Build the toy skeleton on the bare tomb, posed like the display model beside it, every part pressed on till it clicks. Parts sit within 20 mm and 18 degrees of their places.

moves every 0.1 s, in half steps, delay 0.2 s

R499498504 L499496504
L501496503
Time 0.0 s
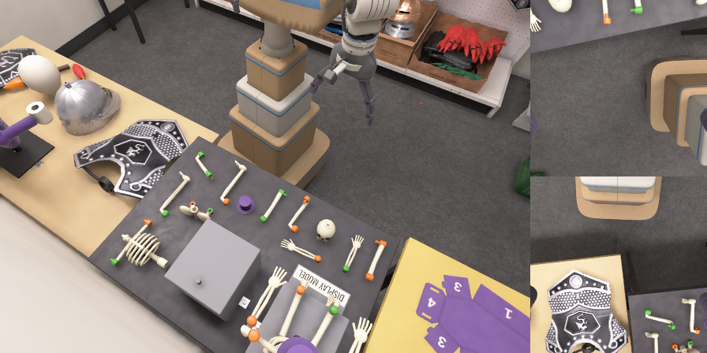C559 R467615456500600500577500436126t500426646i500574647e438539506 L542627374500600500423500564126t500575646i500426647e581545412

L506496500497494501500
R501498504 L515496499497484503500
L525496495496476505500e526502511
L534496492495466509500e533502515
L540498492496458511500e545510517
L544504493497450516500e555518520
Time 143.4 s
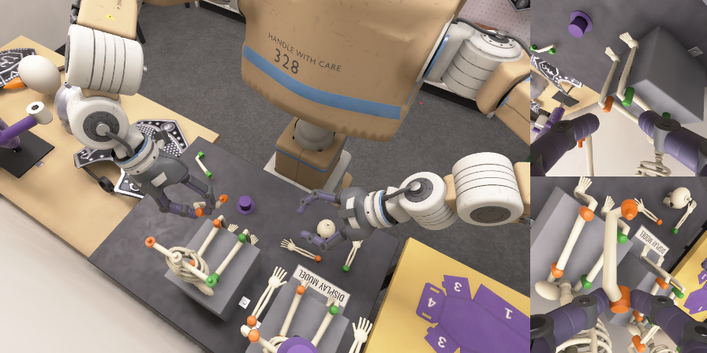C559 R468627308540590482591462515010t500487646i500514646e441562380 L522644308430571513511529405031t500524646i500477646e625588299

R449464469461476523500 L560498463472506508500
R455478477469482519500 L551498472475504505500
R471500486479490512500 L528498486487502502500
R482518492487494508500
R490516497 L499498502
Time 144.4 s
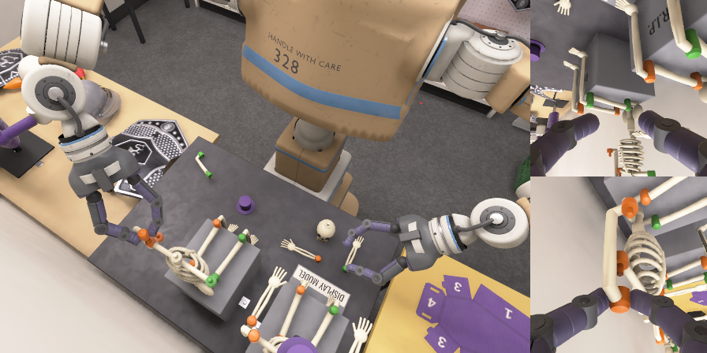C559 R451619295528583452587499550010t500487646i500514646e433559387 L541644294423564499502500400031t500524646i500477646e647592314

L497496503
R497498503 L494496504
hold
hold
hold
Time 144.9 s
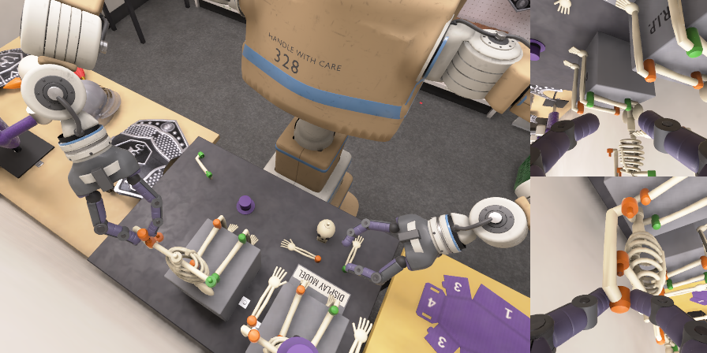C559 R450619295528583452587499550010t500487646i500514646e433559387 L541644294423564499502500400031t500524646i500477646e646592314

R500504506501492498500
R498510506501486498500
R497512503
R499510504
hold
hold
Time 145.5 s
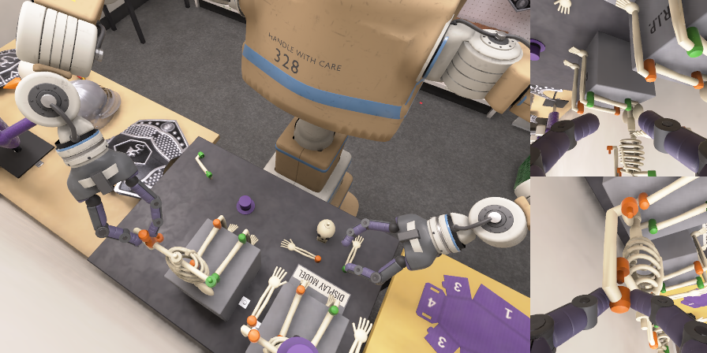C559 R450621295532583454584498555010t500487646i500514646e433561386 L540644294423564499502500400031t500524646i500477646e646592313

hold
R499500502
R499502502
R501504504
R501504504
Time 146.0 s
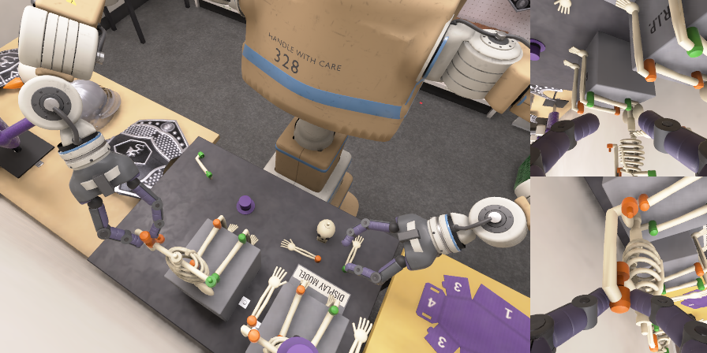C559 R450622295532583454584498555010t500487646i500514646e433562386 L541644294423564499502500400031t500524646i500477646e646592313

R499504504
R499506504
R501506504
R501506504
hold
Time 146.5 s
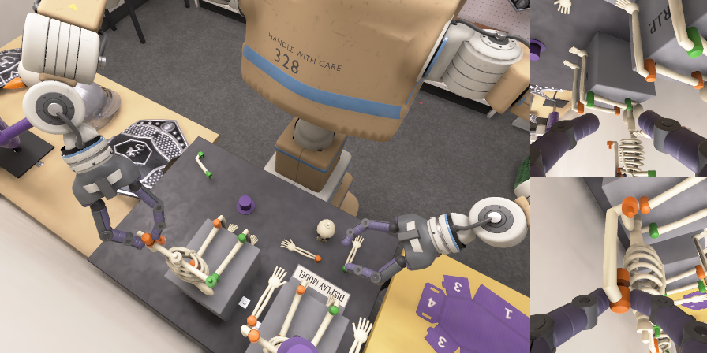C559 R450624295532583454584498555010t500487646i500514646e432563386 L540644294423564499502500400031t500524646i500477646e646592313

hold
hold
Rt500506497i500490496
Rt500499500i500499500
Rt500498500i500502500
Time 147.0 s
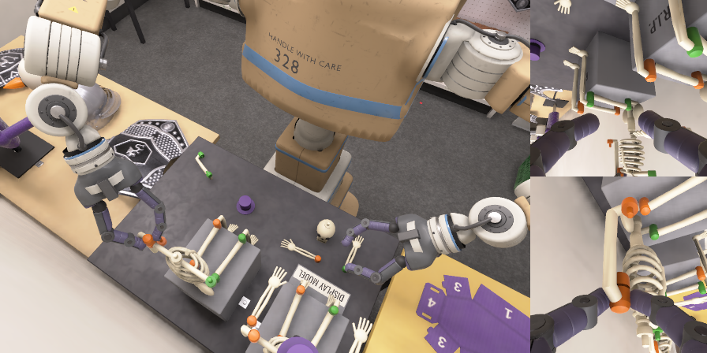C559 R451625295532583454584498555010t500487646i500514646e432563386 L540644294423564499502500400031t500524646i500477646e646592313

Rt500496500i500504500
Rt500492500i500508500
Rt500492500i500508500
Ri500505500
Rt500498500
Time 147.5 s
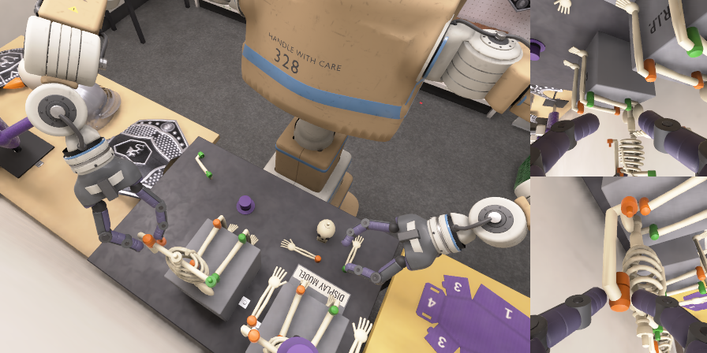C559 R450625295532583454584498555022t500481646i500520647e432563386 L540644294423564499502500400031t500524646i500477646e646592313

R495488509
R491472516502500501500
R489452513507506504500
R494436500512518508500
R506452494515526511500
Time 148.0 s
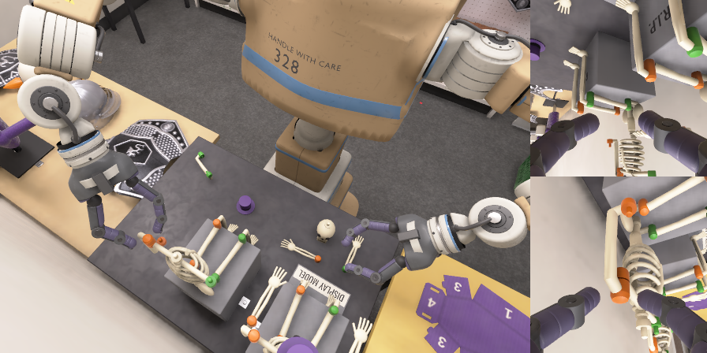C559 R449621296531584455584498554029t500477646i500523647e432562387 L540644294423564499502500400031t500524646i500477646e646592313

R516494497517530512500
R514518502514526509500
R504514506
R498502506
hold
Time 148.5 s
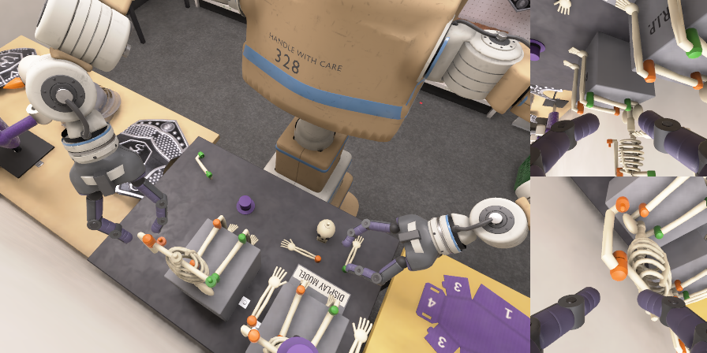C559 R451617295514591462594500534029t500477646i500523647e447556381 L541644294423564499502500400031t500524646i500477646e646592313

hold
hold
hold
R501498504
R501498504
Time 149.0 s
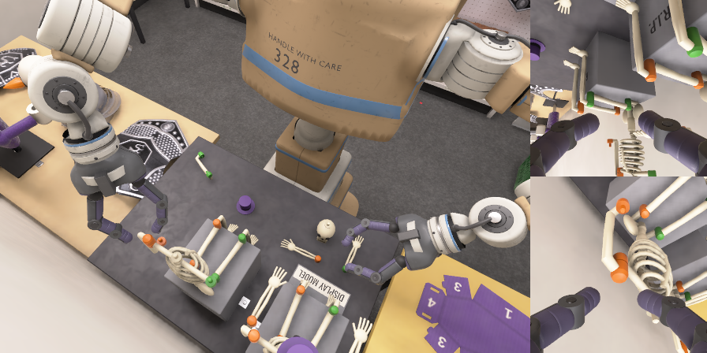C559 R451617295514591462594500534029t500477646i500523647e447556381 L541644294423564499502500400031t500524646i500477646e646592313

hold
R501498504
hold
Rt500505500i500495500
R501500504
R501502504t500505500i500495500
Rt500505500i500495500
R499502504t500505500i500495500
Rt500505500i500495500
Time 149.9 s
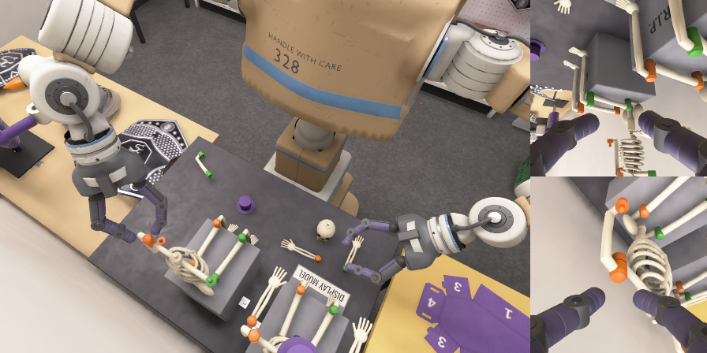C559 R451617295514591462594500534021t500482646i500519647e447556380 L540644294423564499502500400031t500524646i500477646e646592313

R501502504t500505500i500495500
R501502504t500505500i500495500
R500502506t500505500i500495500
R500502506t500505500i500495500
R501502504t500505500i500495500
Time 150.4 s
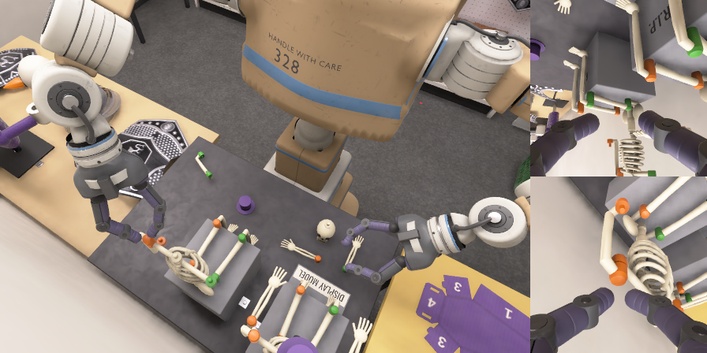C559 R451618295514591462594500534006t500489646i500512647e447557380 L540644294423564499502500400031t500524646i500477646e646592313

R499502504i500495500
R499504504t500509495i500485493
R501508504t500515492i500477488
R501510504t500509496i500487494
R500514506t500503499i500495498
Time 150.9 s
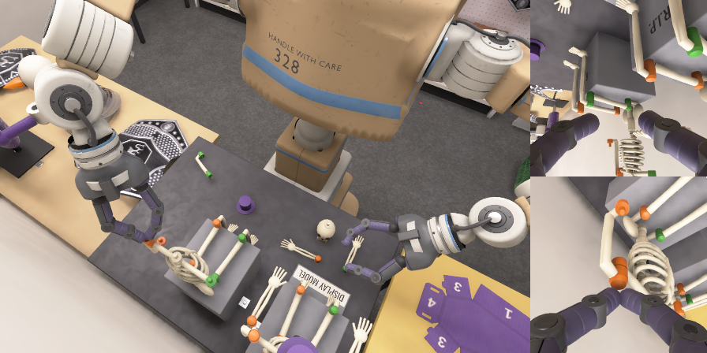C559 R451619295514591462594500534000t500494646i500507647e446557380 L541644294423564499502500400031t500524646i500477646e646592313

R500520506t500517491i500475486
R501526504502500501500t500530480i500459468
R501530504t500537472i500451454
R501532504
Ri500452455
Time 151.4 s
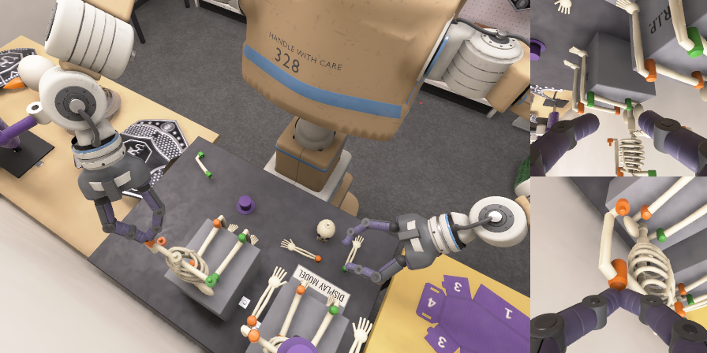C559 R451620295514591460594501534000t500495645i500506646e445558380 L541644294423564499502500400031t500524646i500477646e646592313

Rt500535473
hold
R500526506t500535474i500452457
R500496506502500501500t500523484i500464473
R495468509500500500500t500497497i500494494
R476464522t500477502i500520501
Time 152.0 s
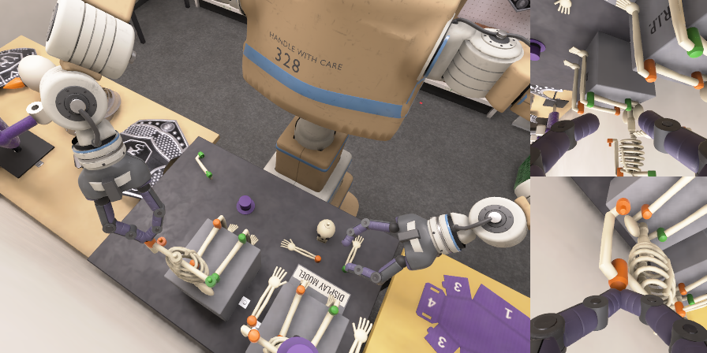C559 R451620295514591460594501534000t500496644i500506646e445558380 L541644294423564499502500400031t500524646i500477646e646592313

R455486540503498497500t500476502i500523501
R443522553506496496500
R441550559508496494500e441516533
R448568563508494494500e440520535
R458576566508492496500
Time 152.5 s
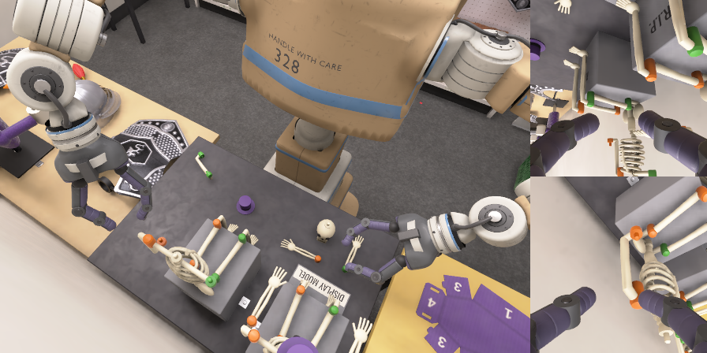C559 R441620303517591463593498536037t500472646i500526646e438556386 L541644294423564499502500400031t500524646i500477646e646592313

R466582571508492496500
R475584572508490496500
R484584575506490496500
R490582575505490497500
R497584579505488497500
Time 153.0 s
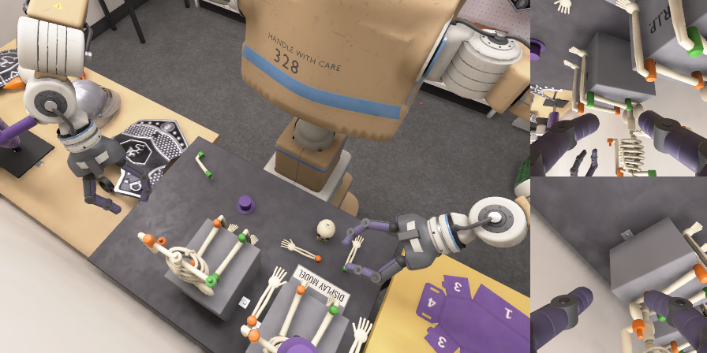C559 R431642321523593471590491543040t500471646i500528646e421563397 L540644294423564499502500400031t500524646i500477646e646592314

R504578579503488499500
R511574581500488500500e461548548
R516572585500488500500
R522570587497490501500e471552551
R528564589497490503500e473548557
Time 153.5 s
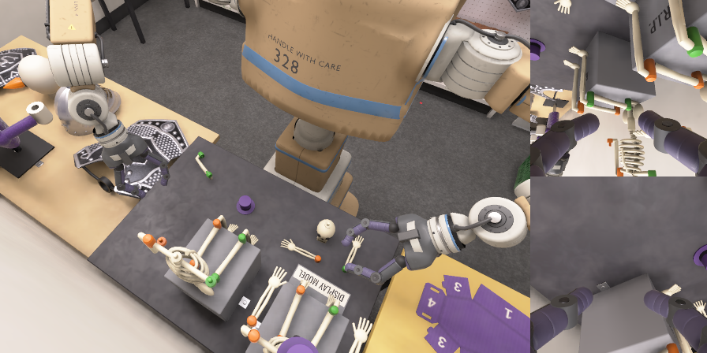C559 R433665343527593475585489552040t500471646i500528646e410575410 L540644294423564499502500400031t500524646i500477646e646592314

R537560592495490503500
R544552590492490504500e483546560
R547540582492492506500e486544556
R551530571492494506500e493534542
R555522550491498503500
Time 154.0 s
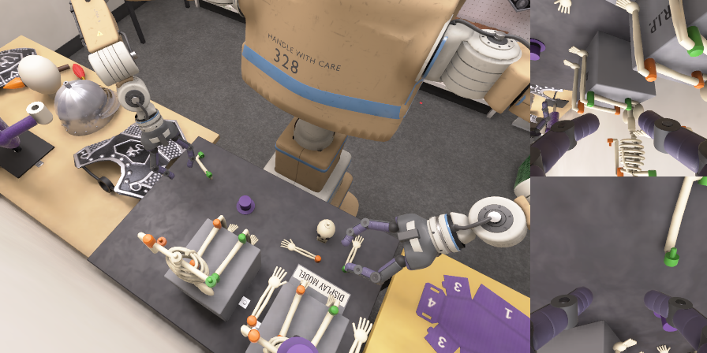C559 R442682367526593473580495560041t500471646i500528646e403588426 L540644294423564499502500400031t500524646i500477646e646592313

R551514529492500499500
R531504514
R511500506
hold
hold
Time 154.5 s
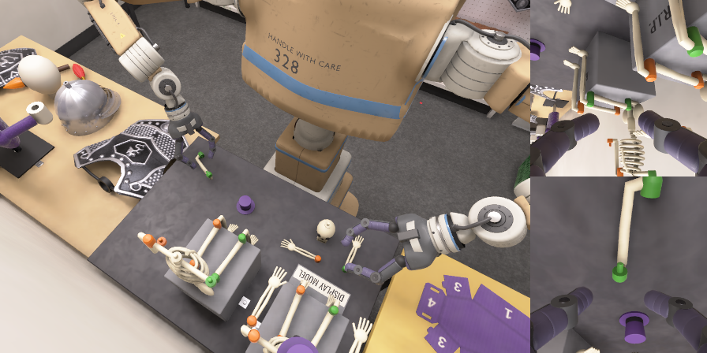C559 R454686376525591468579500562041t500471646i500528646e402595433 L540644294423564499502500400031t500524646i500477646e646593313

hold
hold
R500498500
hold
R500498500
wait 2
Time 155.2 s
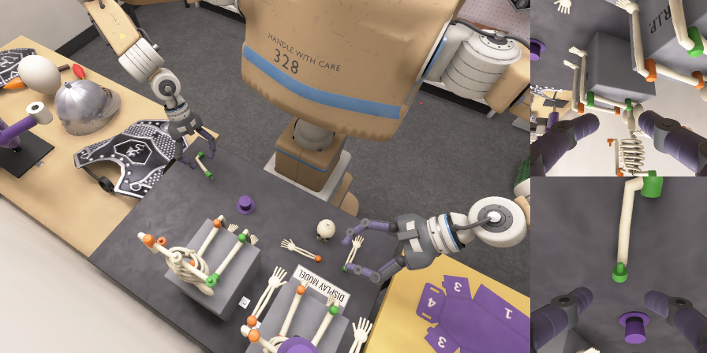C559 R454686376525591468579500562041t500471646i500528646e402595432 L540644294423564499502500400031t500524646i500477646e646593313

hold
R508520496t500505500i500496500
R514542490500502500500
R515544486t500505500i500496500
R513540487t500505500i500496500
R509530492t500505500i500496500
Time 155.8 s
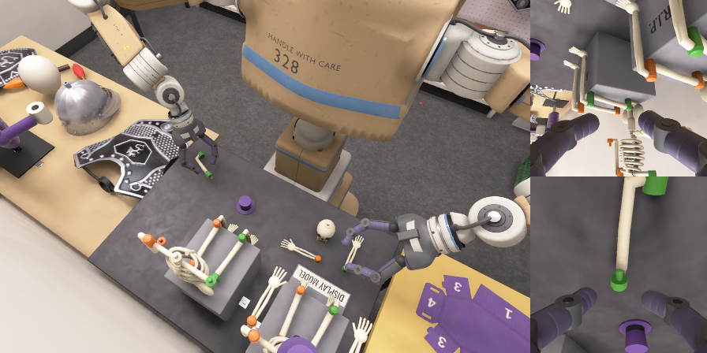C559 R455693374525591468579500561033t500475646i500525646e402598429 L540644294423564499502500400031t500524646i500477646e646593313

R506520496t500505500i500496500
R505510497t500505500i500496500
Rt500505500i500496500
Rt500505500i500496500
Rt500505500i500496500
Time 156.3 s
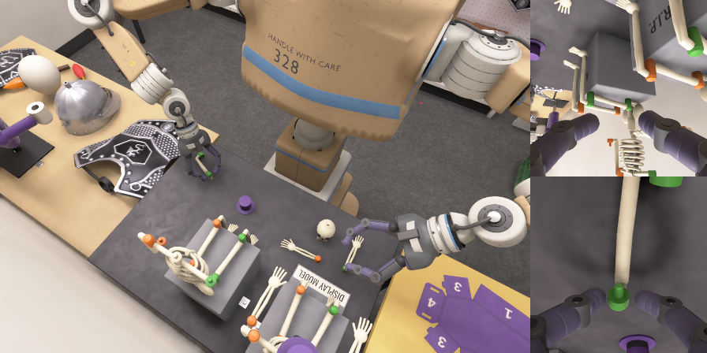C559 R457699372525591468579500561021t500482646i500520646e404604424 L540644294423564499502500400031t500524646i500477646e646593313

Rt500505500i500496500
Rt500501500i500499500
R499494502t500505497i500492497 L497498503498502499500t500505500i500495500
R499480502t500509495i500485494 L485498506494514498500
R500464500500498500500t500513494i500481492 L472498508489528496500
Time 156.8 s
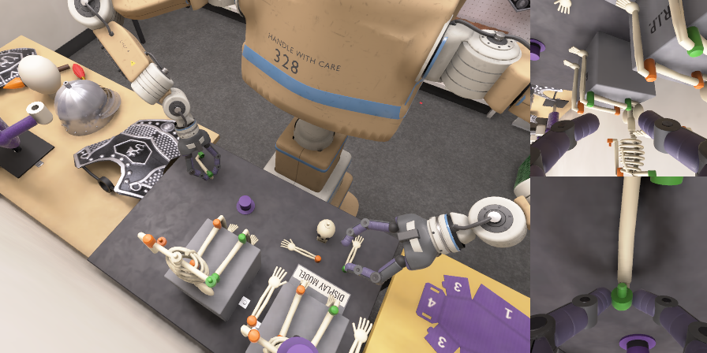C559 R457699372525591468579500561014t500487647i500518647e404604424 L540644294423564499502500400031t500524646i500477646e646593313

R506454494495488503500t500512495e498466493 L459498510487538496500e449486456
R513452485492474504500 L451498514484546497500e435482454
R521456475490460505500 L448496519482550496500
R526460471485450508500 L446492523480552496500
R529460468482446509500 L445488526480556498500
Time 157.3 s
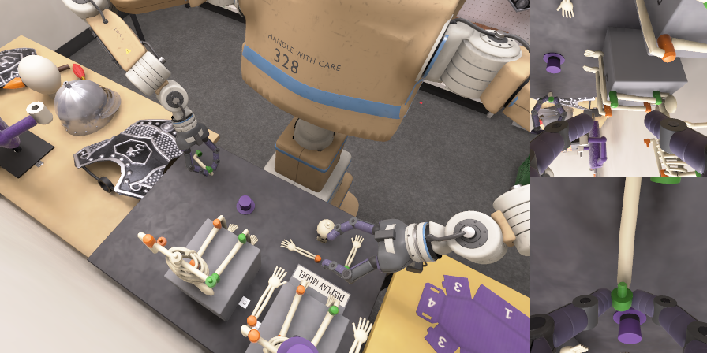C559 R459689369527591468570504571011t500488645i500516646e403597423 L531644297428567516469489405041t500529646i500472646e636590305

R533460469482442509500 L444488530479556500500
R532460473482442509500 L445488533481554500500
R533458475480442508500 L448486536483556501500
R535458478480442508500e516470465 L449482540485556501500
R534458479480442508500e518464464 L448480544484556503500
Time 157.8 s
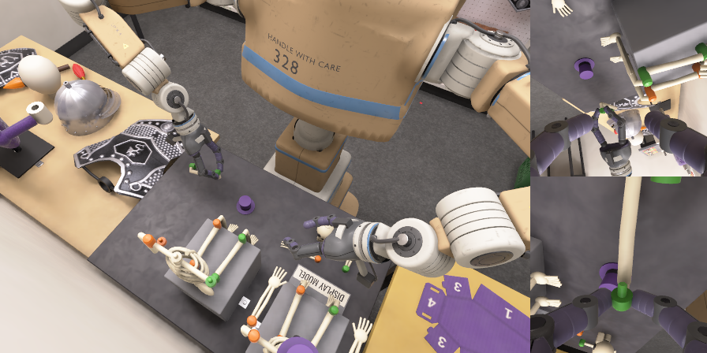C559 R468679360536588470524522595011t500488645i500516646e405591414 L516642305443573537427475437041t500529646i500472646e612584295

R533458483480442508500e519470468 L452478545484556503500
R534458486480442508500 L452478550486556504500
R535456490480442508500 L456476551488552505500
R536456493480442508500 L462476551490546505500
R535458495479442508500 L470480547494540506500
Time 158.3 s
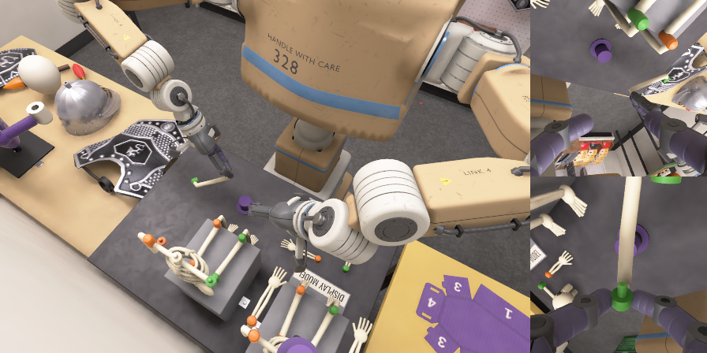C559 R477668355544587477469539587011t500488645i500516646e410583406 L502637317466578552406467487041t500529646i500472646e585574295

R537458495479442508500 L476484541496534507500
R536458499481444506500 L489490522497518503500
R535458501481444506500e526466477 L498494508
R535458503481442506500e528464478
R534460507481444506500e527466481
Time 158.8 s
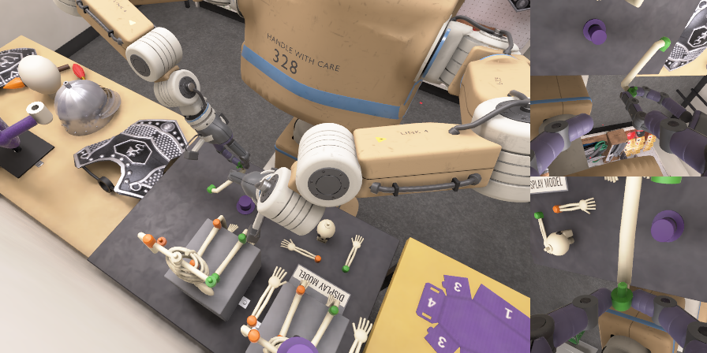C559 R486656354548587486427548549011t500488645i500516646e415575400 L496634326478580556408464516041t500529646i500472646e569568302

R530462510482448505500
R528466511484450503500
R526470511487456502500
R520476509489466503500
R513486506493480502500
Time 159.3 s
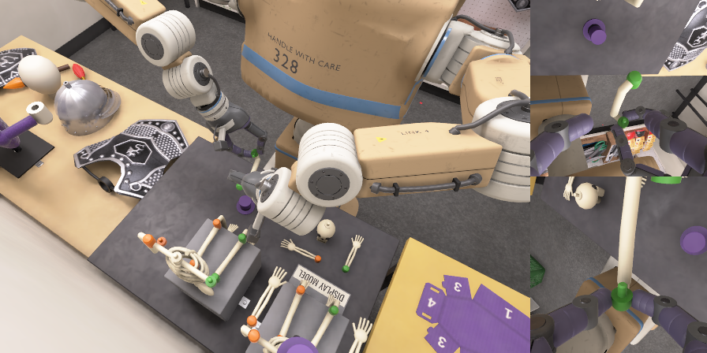C559 R495647356548588496412548499011t500488645i500516646e422565395 L496634326478580556408464516041t500529646i500472646e568567302

R505494504
hold
hold
hold
hold
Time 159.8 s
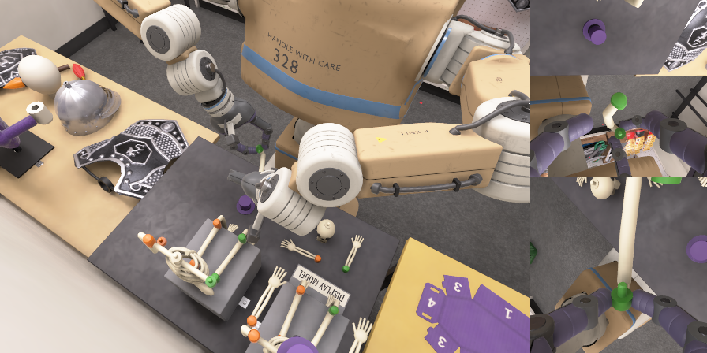C559 R496645357548588498413547486011t500488645i500516646e424563394 L496634326478580556408464516041t500529646i500472646e568567302

L506498502
hold
hold
hold
L493514515499502497500t500495500i500504500
Ri500481492 L488528525497502495500
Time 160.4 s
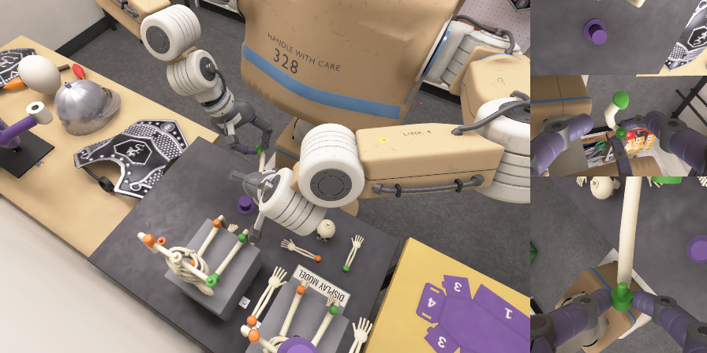C559 R496645357548588498413547486011t500488645i500516646e424563394 L496634326478580556408464516041t500529646i500472646e569567302

R501498503 L487530527i500504500
L493526523t500495500i500504500
L498520518500500500500i500504500
L499516515t500496500i500504500
Lt500496500i500504500
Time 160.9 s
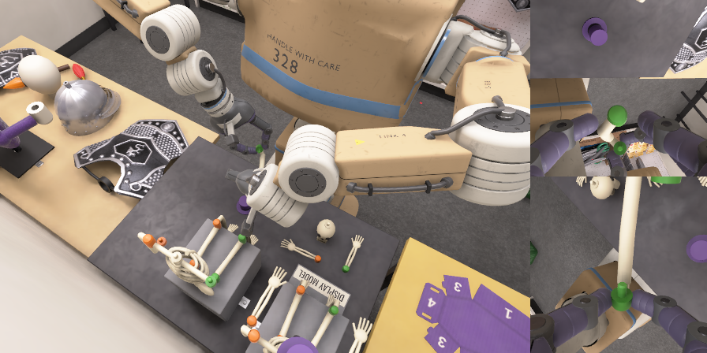C559 R496645357548588498413547486011t500488645i500516646e424563394 L493641331481581555407466517029t500523646i500476646e564571302

L501500504t500496500i500504500
Lt500496500i500504500
Lt500496500i500504500
Lt500496500i500504500
Lt500496500i500504500
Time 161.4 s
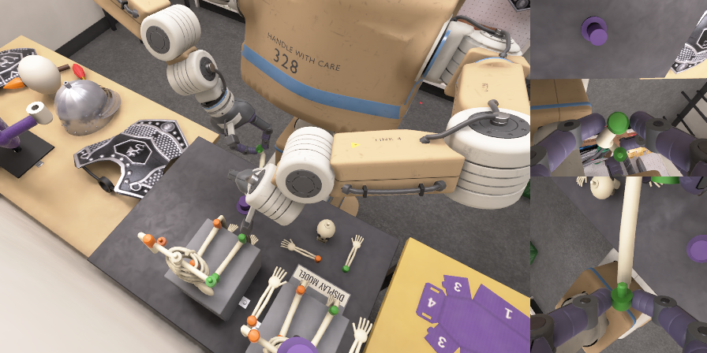C559 R497645357548588498413547486011t500488645i500516646e424563394 L493643333481581555407466517018t500517646i500482646e564572302

Rt500508497i500486494 Lt500499500i500502500
Rt500503499i500495498 Lt500496498i500507497
Rt500499500i500501500 Lt500493497i500512495
Rt500497500i500503500 Lt500491496i500514494
Rt500495500i500505500 Lt500491496i500514495
Rt500489500i500508500 Lt500491496
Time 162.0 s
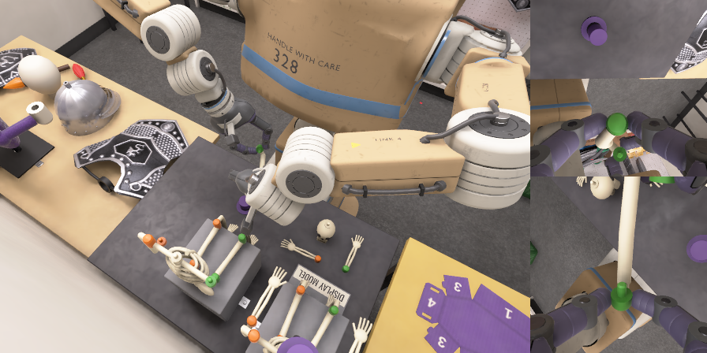C559 R497645357548588498413547486013t500487646i500517646e424563394 L493643333481581555407466517013t500514646i500485646e564572302

Rt500491500i500506500 Lt500491496
Ri500502500
R501494503
R493480502
R485466501502502501500
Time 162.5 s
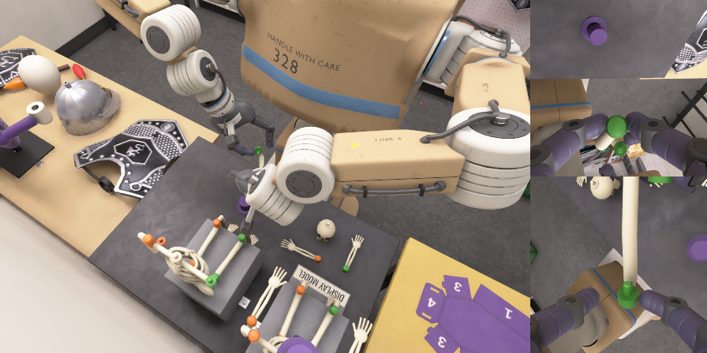C559 R497645357548588498413547486031t500476646i500524646e424563394 L493643333481581555407466517011t500513645i500485646e564572302

R479462500503512497500
R477464494507526492500 L504496501499502502500
R476474490511540485500 L503494497494506506500
R477484486514550482500 L503492490488508511500
R477492486515554480500e467528538 L501488484480512517500
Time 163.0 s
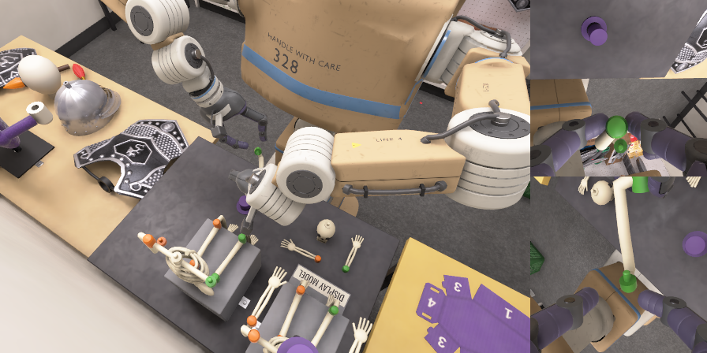C559 R492637356550587495413550496031t500476646i500523646e420561401 L493642333480581555408466518011t500513645i500485646e564572302

R473494485518558478500e468528540 L500484479474518523500
R471496486518556476500 L497478470470524528500
R468496488520554477500 L493474458465526531500
R466498489520556477500 L488470448460528531500
R463500492520556477500 L482466439457530530500
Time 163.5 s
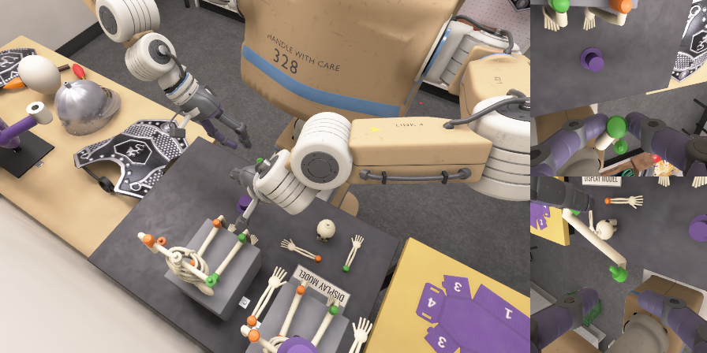C559 R485635351560577479436562545031t500476646i500523646e411569412 L492639327472586542419455539011t500513645i500485646e569566302

R458502495522554478500 L479462430453530527500
R455504496522554478500 L477458423454530525500
R455504496521554475500 L475456414453530523500
R454506500521554475500e488520551 L477452408452530518500
R451508503523554476500 L482452414456526513500t500490496i500516493
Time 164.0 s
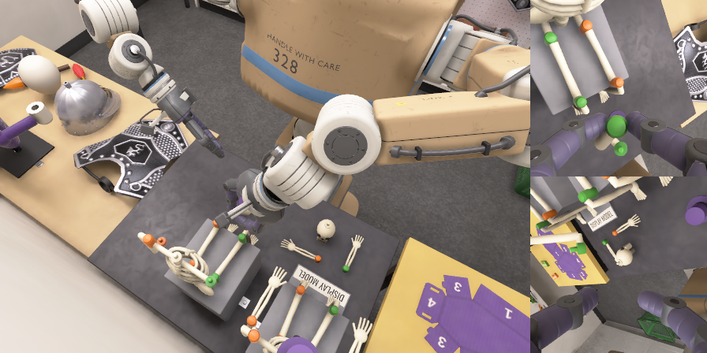C559 R473635349561569462483558580031t500476646i500523646e404577425 L486630308457589516448461576011t500513645i500485646e573557305

R449508507523554476500 L485456422459520510500t500489496i500518493
R446510510521554473500 L489460429464516507500
R446512512521552473500 L493468443471514505500
R444514516521554473500 L498488461482508503500
R444514518521554473500 L500508479489504503500
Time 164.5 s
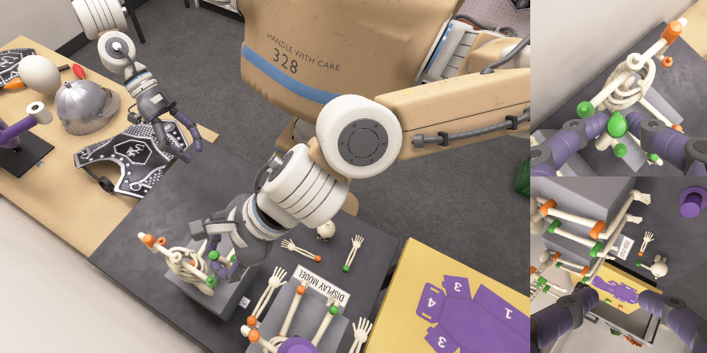C559 R458638349554564446540538584031t500476646i500523646e402584440 L480618284447585492471490595010t500513645i500486646e571552310

R447512521518550476500 L502510492
R451512522516546478500
R457512522512540481500
R466510521511534485500 L503498503
R481504513507520492500
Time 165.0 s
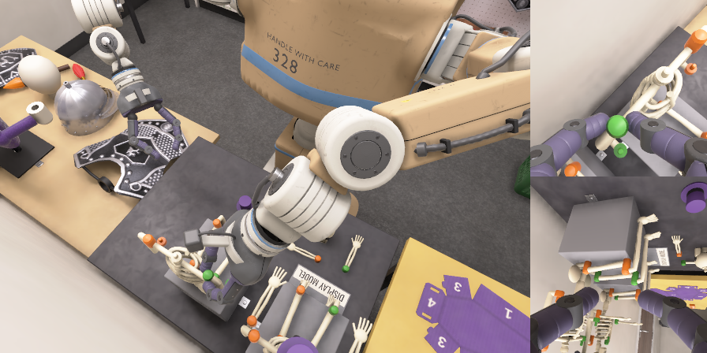C559 R442642354540563434581509558031t500476646i500523646e404589454 L479618278446583487475499597010t500513645i500486646e571552309

hold
hold
hold
hold
hold
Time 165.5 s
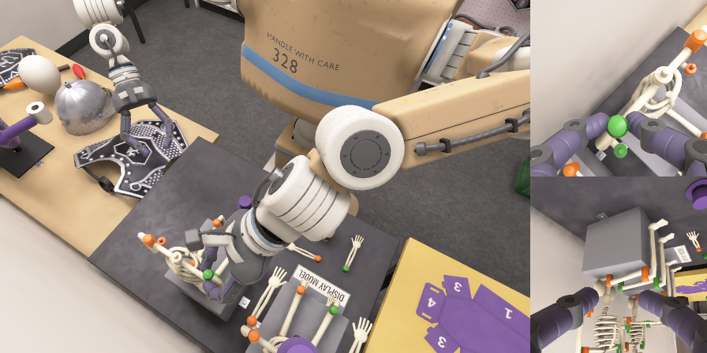C559 R437644356534564431589500545031t500476646i500523646e405591459 L479619278446583487475499597010t500513645i500486646e571552309

R504496501
R506494500
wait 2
R502498501
hold
L502502501501500498500
L499510502500500494500
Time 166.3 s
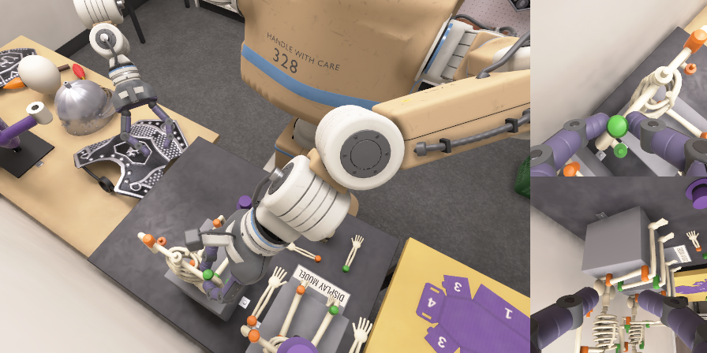C559 R437644356534564431589500545031t500476646i500523646e405590459 L479619278446583487475499597010t500513645i500486646e571552309

L497514501499500491500
L500512500
L504506501
hold
hold
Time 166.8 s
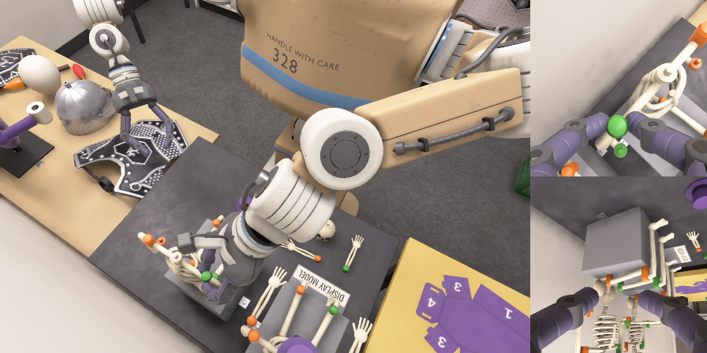C559 R437644356534564431589500545031t500476646i500523646e405590459 L478622278450585486475501597010t500513645i500486646e567553311

L504498501
hold
hold
hold
L506498500
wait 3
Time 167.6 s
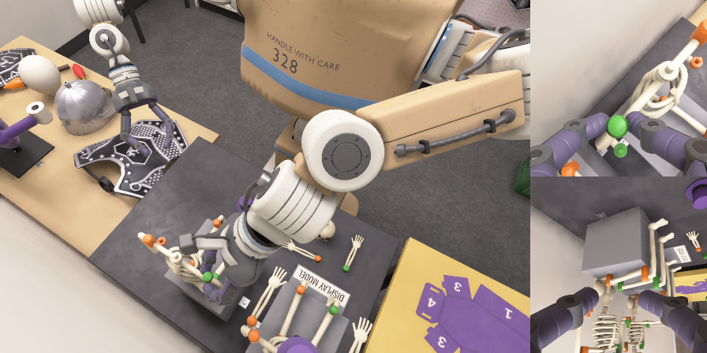C559 R437644356534564431589500545031t500476646i500523646e405590459 L479622278449585486475501597010t500513645i500486646e567553310

L501500503
L501502503
L504504501
L504504501
L504504501
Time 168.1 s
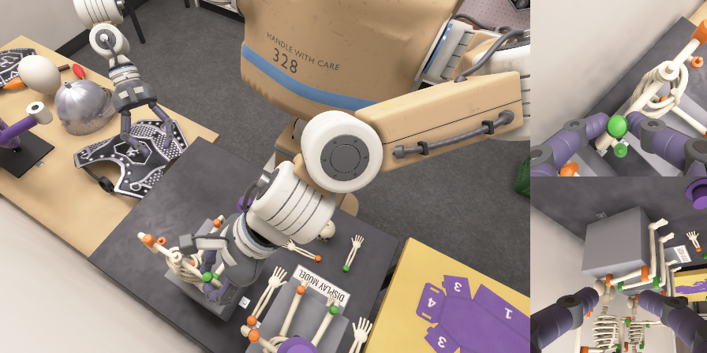C559 R437644356534564431589500545031t500476646i500523646e405590459 L478623278449585486475501597010t500513645i500486646e567554310

L504504501
L504506501
L504506501
hold
hold
